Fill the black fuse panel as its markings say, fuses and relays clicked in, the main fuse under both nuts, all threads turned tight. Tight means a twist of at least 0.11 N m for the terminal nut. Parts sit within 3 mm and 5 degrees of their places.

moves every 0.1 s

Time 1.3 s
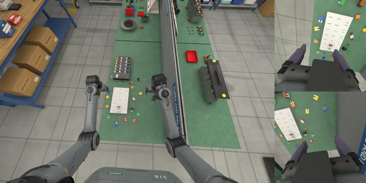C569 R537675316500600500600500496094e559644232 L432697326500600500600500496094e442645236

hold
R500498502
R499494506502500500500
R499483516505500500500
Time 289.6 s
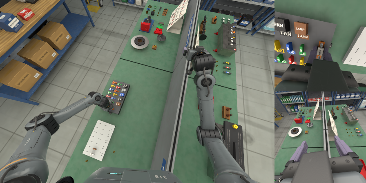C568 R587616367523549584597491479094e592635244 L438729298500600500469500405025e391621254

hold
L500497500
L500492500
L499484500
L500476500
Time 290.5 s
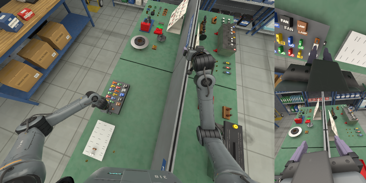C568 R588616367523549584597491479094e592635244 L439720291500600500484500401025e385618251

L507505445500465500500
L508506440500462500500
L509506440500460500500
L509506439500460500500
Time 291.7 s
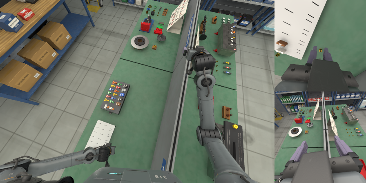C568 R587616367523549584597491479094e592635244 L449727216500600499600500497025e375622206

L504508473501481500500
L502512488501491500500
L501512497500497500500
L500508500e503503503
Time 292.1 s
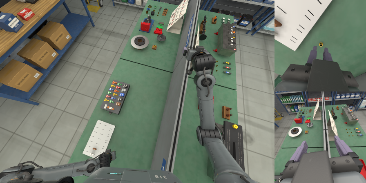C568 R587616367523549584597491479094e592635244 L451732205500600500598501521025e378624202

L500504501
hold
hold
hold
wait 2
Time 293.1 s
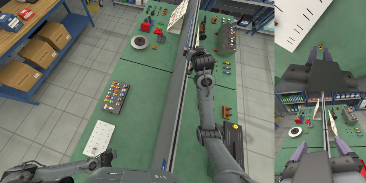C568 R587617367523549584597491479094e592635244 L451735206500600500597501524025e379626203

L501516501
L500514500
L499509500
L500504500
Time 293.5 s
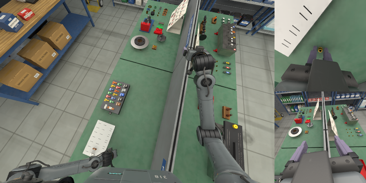C568 R587617367523549584597491479094e592635244 L451741206500600500597501524025e382628202

L501502500
hold
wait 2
L499499500500500500475
hold
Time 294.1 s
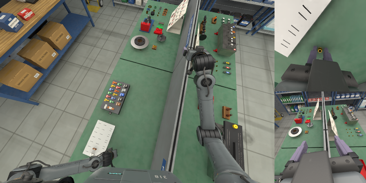C568 R587617367523549584597491479094e592635244 L451741206500600500597500524025e382628202

L500500500
hold
hold
hold
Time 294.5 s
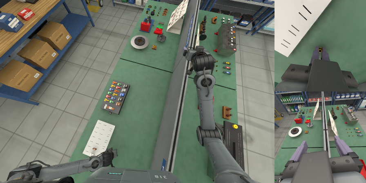C568 R587617367523549584597491479094e592635244 L451741206500600500597500524012e382628202

L500497500
L500492500
L500485500
L500477500500499500500
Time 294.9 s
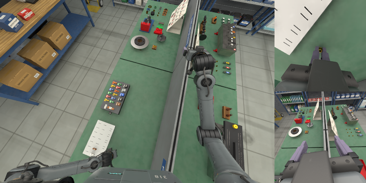C568 R587617367523549584597491479094e592635244 L451739206500600500597500524012e381627202

L499477505500496500500
L498485514501491500500
L498491528501482500500e497497498
L499493543500472500500e502501493
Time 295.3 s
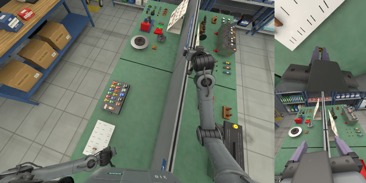C568 R587617367523549584597491479094e592635244 L451730212500600500592500539012e377624201

L497492554500466500500e509506486
L496491558500463499500e518513480
L495491560500461500500e529522479
L494491561500460500500e543530481
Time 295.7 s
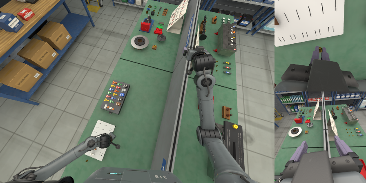C568 R587617367523549584597491479094e592635244 L449726237500600500558500581012e385629194

L494490562500460500500e555534487
L493490561500460501500e565536497
L494490562500461501500e573534508
L495490562500461500500e577528514
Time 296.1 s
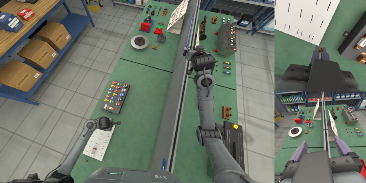C568 R587616367523549584597491479094e592635244 L447722264500600500501500600012e413644191

L496490561500461500500e569519520
L496490560500461501500e548511528
L495491554501466501500e523506530
L495494544501473501500e508503527
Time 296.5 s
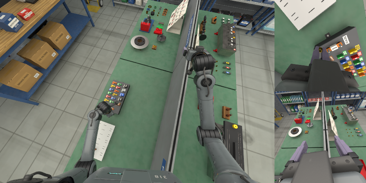C568 R588617367523549584597491479094e592635244 L445719286501600499452501588012e437650203

L496501529501482501500e500502520
L499508516501492501500e495501511
L498510506501498501500
L499506502
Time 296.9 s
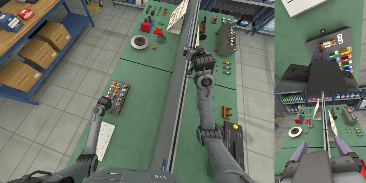C568 R587616367523549584597491479094e592635244 L444721296501600500433500575012e436651208

L499503501
hold
L500500500
hold
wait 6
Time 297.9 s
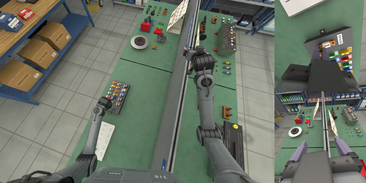C568 R587616367523549584597491479094e592635244 L444722296500600500434500575012e436651208

L500502500
L500504500e503500498
L500505500
L501506499
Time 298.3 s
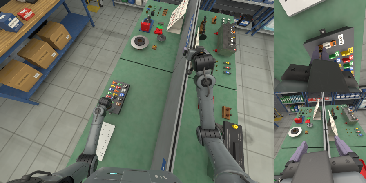C568 R588616367523549584597491479094e592635244 L444723296501600500434500575012e436651208

L499506500
L500505500
L500503500
hold
hold
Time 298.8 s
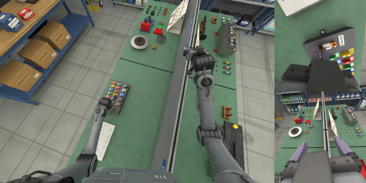C568 R587616367523549584597491479094e592635244 L444725296500600500434500575012e436651208

L500502500500508500500
L500502500500519500500
L500502500500534500500
L500502500500547500500
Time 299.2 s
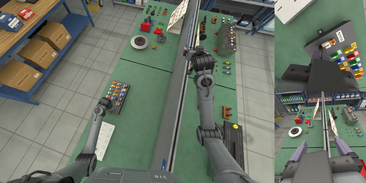C568 R587617367523549584597491479094e592635244 L444725296501600500457500590012e435651209

L500502500500553501500e483499511
L500502500500555501500
L500502500500555500500
L500502500500555500500e477496517
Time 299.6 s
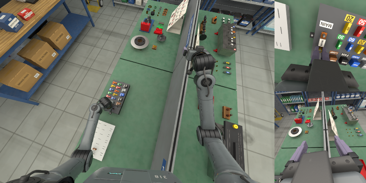C568 R587616367523549584597491479094e592635244 L444725296500600500536500593012e428650214

L500502501501555500500
L500502501501555500500
L501502501501555500500
L501502500501555500500
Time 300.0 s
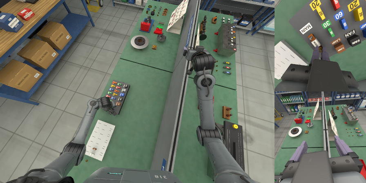C568 R587617367523549584597491479094e592635244 L444725296501600500593500537012e418647223

L501502500501555500500
L501502500501556500500
L501502500500555500500
L501502500500555500500
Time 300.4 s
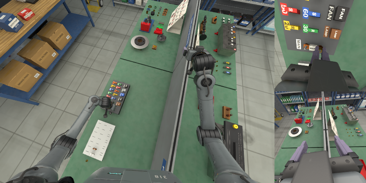C568 R587617367523549584597491479094e592635244 L444725296501600500590499457012e407642231

L501502500501555500500
L501502500501555500500
L501502500501555500500
L501502500501555500500
